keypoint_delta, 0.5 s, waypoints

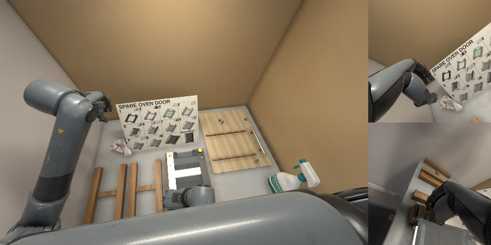R -43 700 55, 0 100 0, -99 0 13, 14, tips 17 31 124, 25 61 125, 6 62 125, -14 43 56. L -302 427 338, 0 100 0, 14 0 -99, 35, tips 17 -21 123, 26 -72 125, 6 -73 125, -13 -40 66. Base. Camera 761, 0 82 57, 100 0 0

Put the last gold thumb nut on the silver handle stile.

R500508500487500502514500499t501510498i500494498m500495498r500500500 L500500500500500504501500495t500500500i500499499m500499500r500500500 B500500500
